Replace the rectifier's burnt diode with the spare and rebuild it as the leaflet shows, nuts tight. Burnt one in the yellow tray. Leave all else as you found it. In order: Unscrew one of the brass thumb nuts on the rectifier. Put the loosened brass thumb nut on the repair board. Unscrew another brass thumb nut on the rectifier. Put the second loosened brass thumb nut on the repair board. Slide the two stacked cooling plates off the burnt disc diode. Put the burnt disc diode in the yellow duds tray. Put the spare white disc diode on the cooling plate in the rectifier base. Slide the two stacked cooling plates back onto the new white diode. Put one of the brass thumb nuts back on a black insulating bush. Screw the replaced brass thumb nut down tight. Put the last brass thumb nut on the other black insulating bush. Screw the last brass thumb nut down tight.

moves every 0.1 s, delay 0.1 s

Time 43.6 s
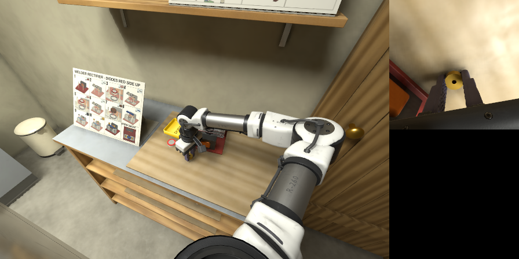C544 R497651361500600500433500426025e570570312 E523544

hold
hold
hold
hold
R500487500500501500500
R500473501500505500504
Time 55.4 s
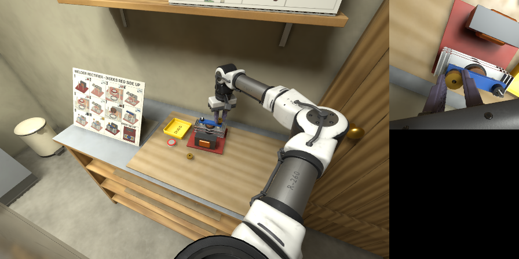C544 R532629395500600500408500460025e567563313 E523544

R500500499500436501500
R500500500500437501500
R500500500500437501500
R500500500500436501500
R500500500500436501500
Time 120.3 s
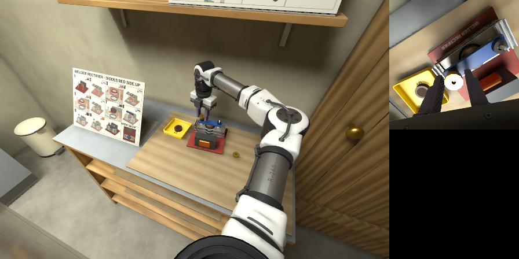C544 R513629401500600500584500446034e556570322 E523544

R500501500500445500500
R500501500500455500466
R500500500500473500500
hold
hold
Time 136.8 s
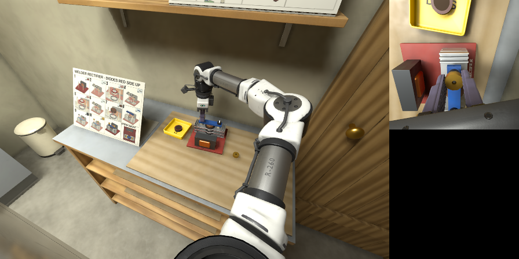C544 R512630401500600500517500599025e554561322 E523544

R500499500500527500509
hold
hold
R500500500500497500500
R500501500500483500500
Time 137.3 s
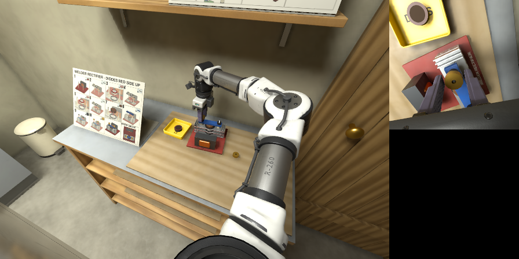C544 R512629401500600500548500588034e553560322 E523544

R500501500500467500500
R500500500500452500500
R500500500500442500500
R500500500500437500500
R500500500500436500500
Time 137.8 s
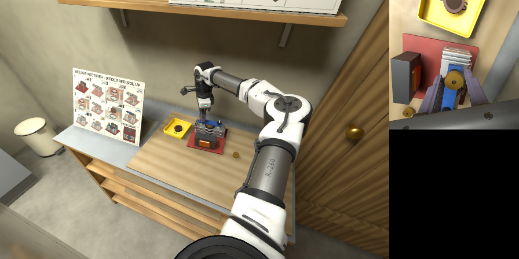C544 R512629401500600500477500597034e554562322 E523544

R501500500501437500500
R500500500501437500500
R500500500500436500500
R499500500500436500500
R500500500501436500500
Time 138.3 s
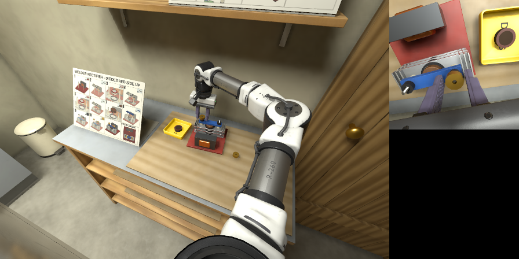C544 R512629401500600500402500522034e555565322 E523544

R501501500501436500500
R500501500500436500500
R499500500500437500500
R500500500500437500500
R500500500501436500500
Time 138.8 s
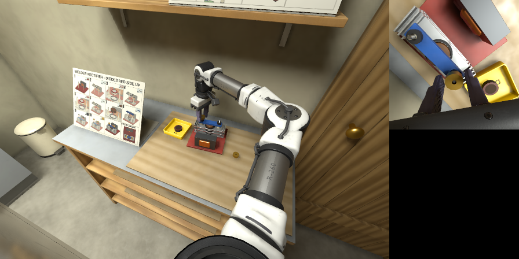C544 R512629401500600500437500422034e555568322 E523544

R500500500501436500500
R500500500500436500500
R500500500500436500500
R500500500500436500500
R500500500501437500500
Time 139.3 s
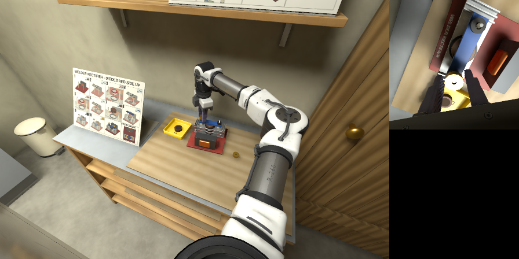C544 R512629401500600500543500410034e556570323 E523544

R500500500500437500500
R500500500500436500500
R500500500500437500500
R500500500500445500500
R500500500500456500466
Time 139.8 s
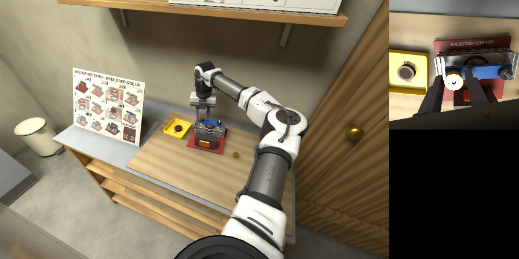C544 R513629401500600500600500497034e556571323 E523544

R499500500500474500500
R500500500
R500500500500498500500
hold
hold
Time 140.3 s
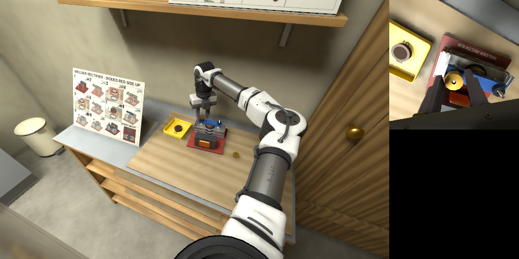C544 R512629401500600500596500529034e556572323 E523544

hold
hold
hold
hold
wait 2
R500500500500514500500
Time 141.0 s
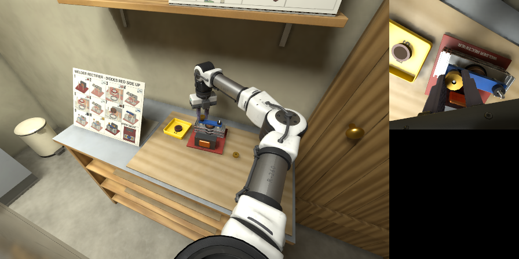C544 R512629401500600500596500529025e556572323 E523544

R500500500500530500500
R500500500500545500500
R500500500500553500500
R500500500500558500500
R500500500500559500500
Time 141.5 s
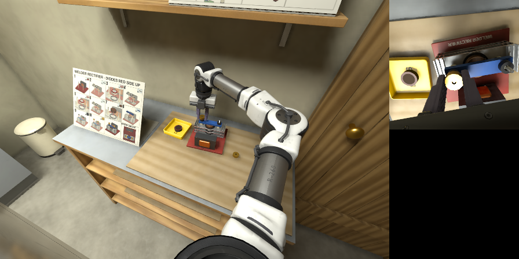C544 R512629401500600500593500464025e556571323 E523544

R500500500500559500500
R500500500499559500500
R500500500499559500500
R500500500499560500500
R500500500499560500500
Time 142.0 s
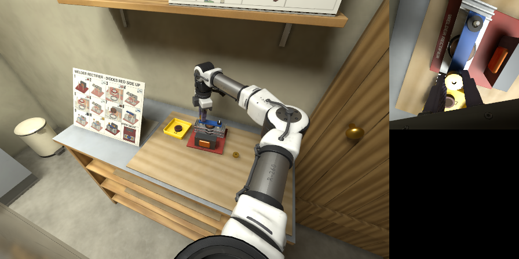C544 R512630401500600500517500401025e556569322 E523544

R500500500499559500500
R500500500499559500500
R500500500499559500500
R500500500499560501500
R500500500499560501500e500501500
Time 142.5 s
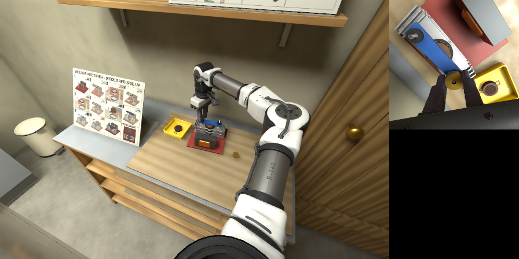C544 R512630401501600500423501436025e555567322 E523544

R500500500499559501500
R500500500499559501500
R500500500500560501500
R500500500500560500500
R500500500500560501500
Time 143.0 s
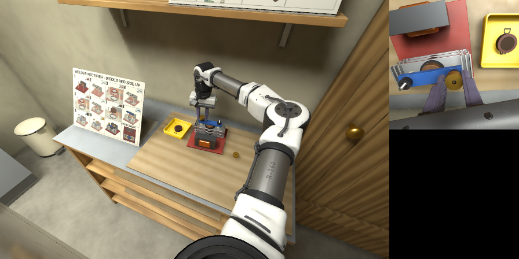C544 R512630401500600500406500533025e555566322 E523544

R500500500500559501500
R500500500500551500500
R500500500500542500500
R500500500500534500500
R501500500500528500500
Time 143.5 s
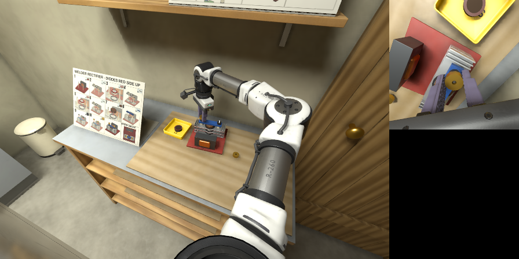C544 R512630401500600500463500593028e554563322 E523544

R501500500499518500500
hold
hold
hold
R500500500500500500511
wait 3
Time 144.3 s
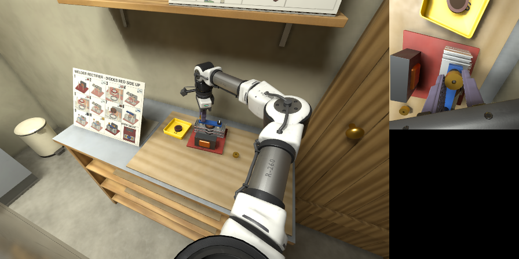C544 R513630401500600500483500599027e554563322 E523544

hold
hold
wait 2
R500488499500499500500
R503477497500496500504
R512474488501483500500
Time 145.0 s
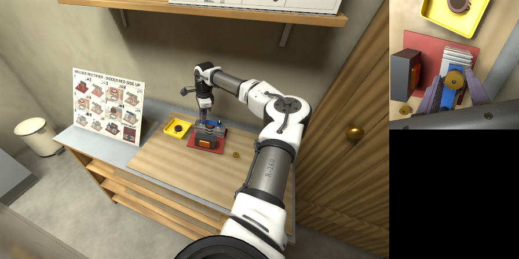C544 R513629401500600500483500598038e554562322 E523544

R522482477500468500500
R532494467500455500500
R537504461500449500500
R539511459500446500500
R538513459500445500500
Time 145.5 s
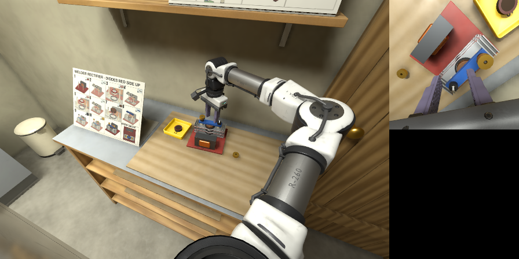C544 R524622389500600501432500573042e568558310 E523544

R538517459499445500500
R538520460499445500500
R535525463499445500500
R530529468500447500500
R520532478500456500500
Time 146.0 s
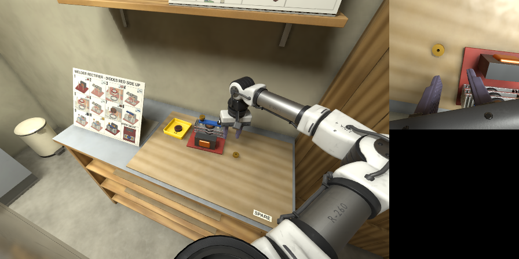C544 R543631368500600500401500485042e586564290 E523544

R511529488500467500500
R504518495500482500500
R502507499500493500500
hold
R500500500
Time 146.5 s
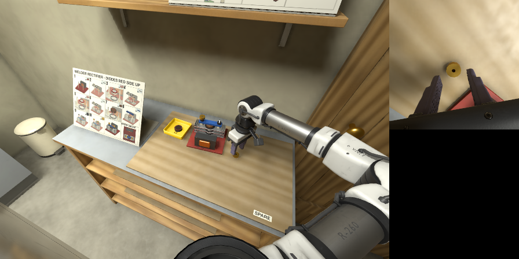C544 R549642362500600500420500440042e590571283 E523544

R500502500
R500511500
R500521500
R500525500
R500520500
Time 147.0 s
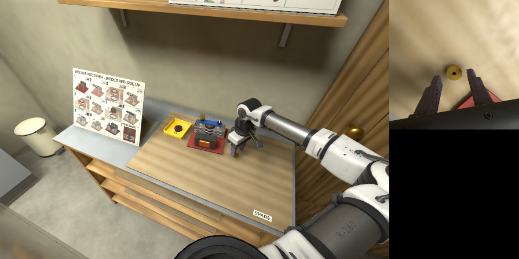C544 R549646362500600500420500440042e590573284 E523544

R500511500
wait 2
R500500500500500500460
R500500500500500500460
R500500500500500500460
hold
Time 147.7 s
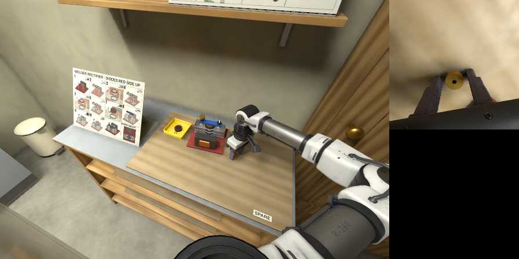C544 R549651362500600500420500440042e590575284 E523544

hold
R500500500500500500474
hold
hold
R499487502500494500500
R497475505500484500500
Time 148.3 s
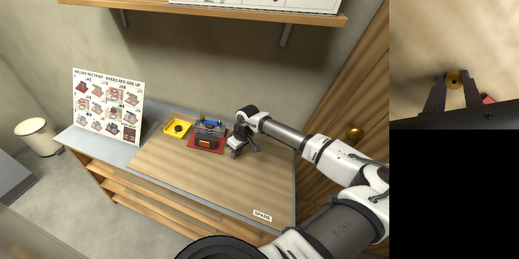C544 R549651362500600500420500440025e590575284 E523544

R494466512500466500500
R490467519500450500500
R487468524500441500500
R486470527500438500500
R486471528501437500500
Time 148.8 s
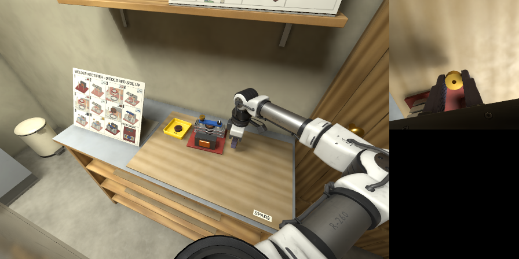C544 R545637369500600500472500404025e587569290 E523544

R485473529501437500500
R484475530501437500500
R484478532500437500500
R483482533500437500500
R484489532501439500500
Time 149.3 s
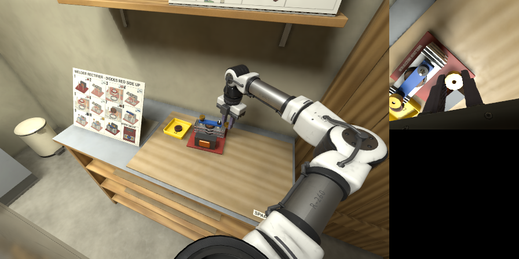C544 R538623384500600500573500432025e577567303 E523544

R487502525501449500500
R492514516501462499500
R497514507501479499500
R499506502
hold
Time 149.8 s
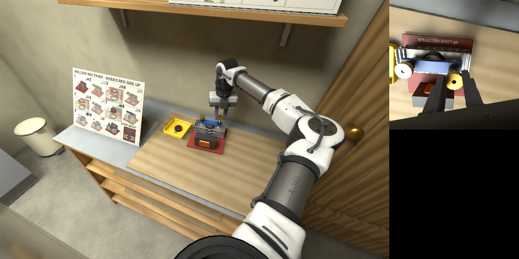C544 R532625395500600500600500503025e568569313 E523544

hold
R500501500
R500503501
R500506501
R500508500
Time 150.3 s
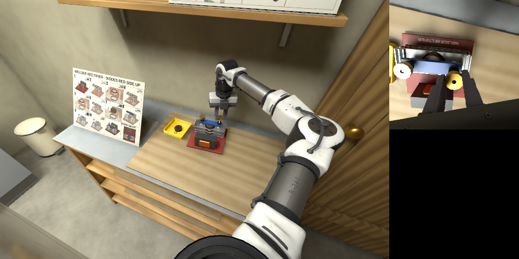C544 R532625395500600500600500503025e568570313 E523544

R500508500
R500508500500500501500
hold
hold
R500502500500514500500
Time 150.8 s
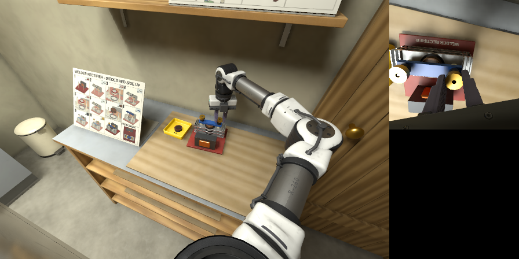C544 R532628395500600500600500503025e569571313 E523544

R500501500500531500500
R500501500500547500500
R500501500500556500500
R500501500500561501500
R500501500499562501500
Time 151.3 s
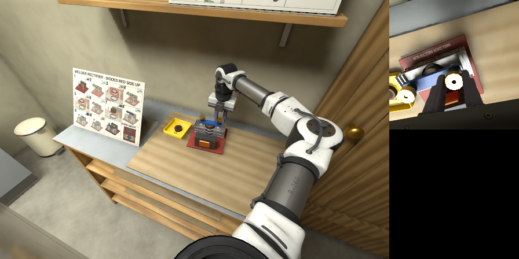C544 R532628395500600500586500448025e569570313 E523544

R500501500499562500500e500500499
R500501500500562500500
R501501500500563500500
R501501500499563500500
R501501500499563500500
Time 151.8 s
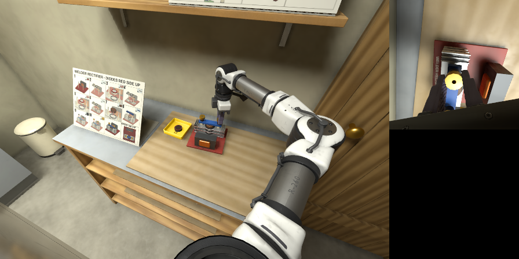C544 R532628395500600500494500400025e568569313 E523544

R500501500500562501500
R500501500499562501500
R500501500499562500500
R500501500499563500500
R500501500499563500500
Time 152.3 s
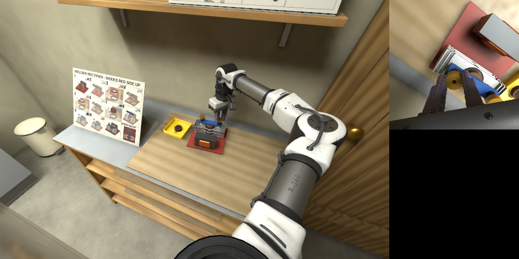C544 R532628395500600500409500460025e568567313 E523544

R500501500499562500500
R500501500499562501500
R500501500499562501500
R500501500499563501500e499498501
R500501500500563500500
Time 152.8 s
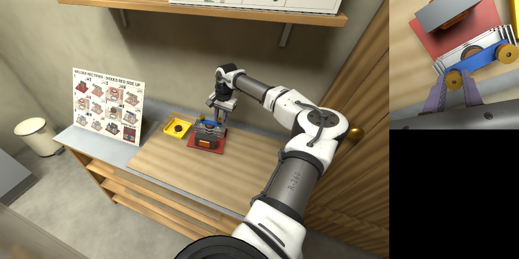C544 R532628395500600500422500563025e567563313 E523544

R500501500500562500500
R500501500499562501500
R500501500499561501500
R500501500500553500500
R500501500500541500510
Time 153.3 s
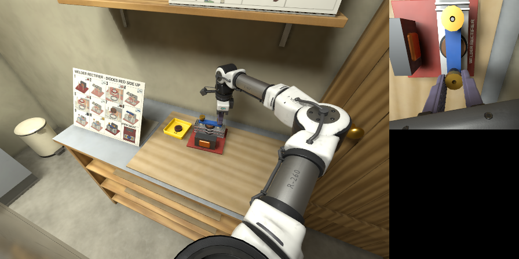C544 R532629395500600500519500598025e567561313 E523544

R500501500500524500509
hold
hold
R500499500500497500500
R500499500500484500500
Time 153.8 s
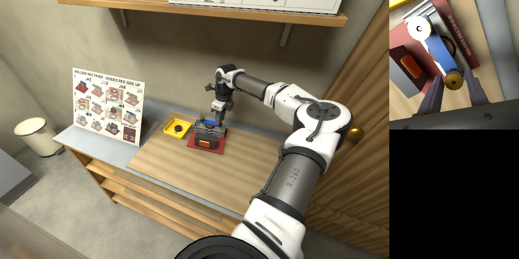C544 R532629395500600500555500583035e566559312 E523544

R500500500500467500500
R500500501500451500500
R500500501500442500500
R500500500500438500500
R500501499500437500500
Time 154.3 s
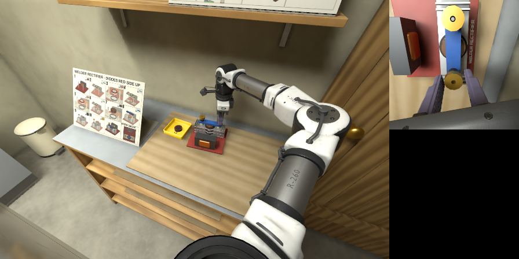C544 R532629395500600500497500600034e567561313 E523544

R501500500501436500500
R500500500501436500500
R500500500500436500500
R500501500500436500500
R500500500501436500500
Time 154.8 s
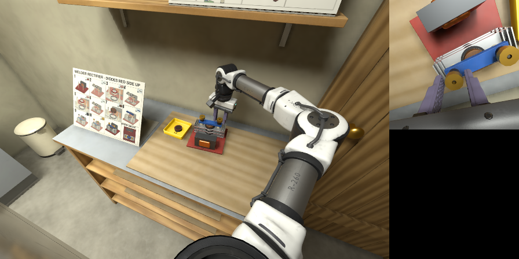C544 R532629395500600500409500541034e568565313 E523544

R500500500501437500500
R500500500500437500500
R500500500500436500500
R500500500501436500500
R500500500501436500500
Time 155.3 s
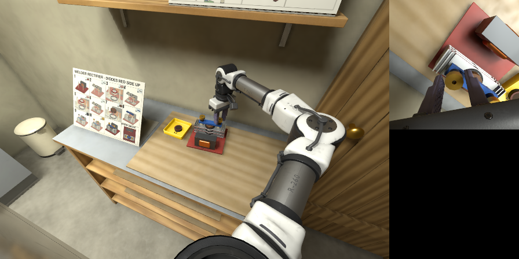C544 R532629395500600500423500436034e568568313 E523544

R500500500500436500500
R500500500500436500500
R500500500500437500500
R500500500501437500500
R500500500501436500500
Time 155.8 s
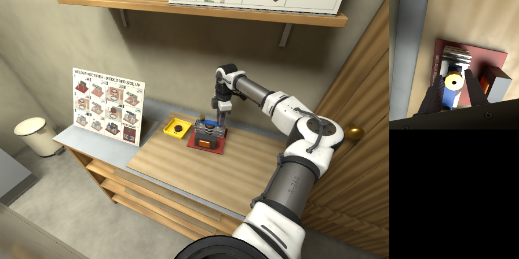C544 R533629395500600500524500403034e569570313 E523544

R500501500500436500500
R500500500500436500500
R500500500500438500500
R500500500501445500500
R500500500500456500466
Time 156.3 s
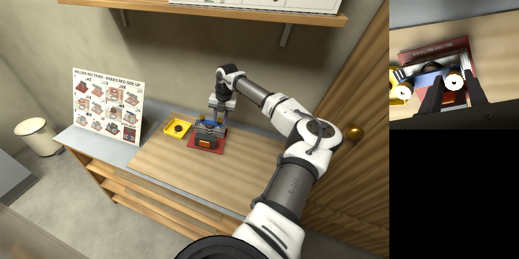C544 R533629395500600500598500478034e569571313 E523544

R500500500500474500500
R500500500500490500500
hold
hold
hold
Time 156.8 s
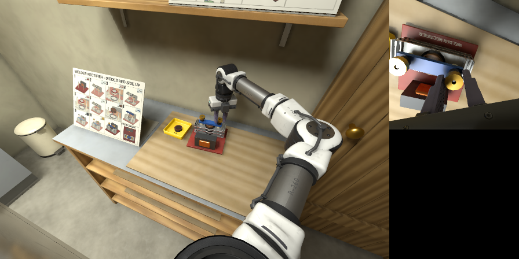C544 R532629395500600500598500520026e569572313 E523544

hold
hold
R500500500500516500500
R500500500500533500500
R500500500500549500500
R500500500499558500500
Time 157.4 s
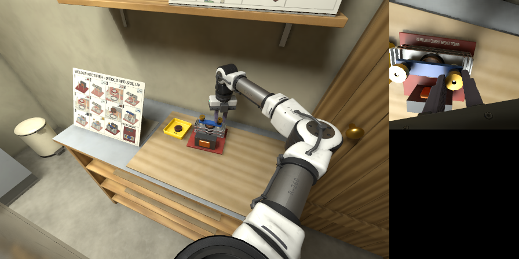C544 R532629395500600500600500498025e569572313 E523544

R500500500499563500500
R500500500499564500500
R500500500499564500500e499500501
R500500500499564500500
R500500500499564500500
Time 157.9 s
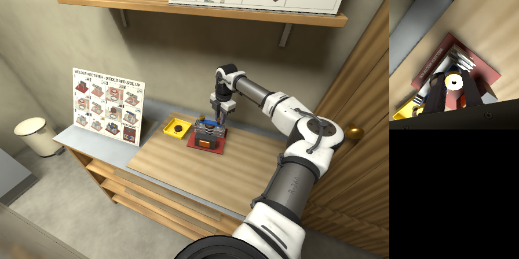C544 R532629395500600500547500412025e569570313 E523544

R500500500499564500500
R500500500499563500500
R500500500499563500500
R500500500499564501500
R500500500499564501500
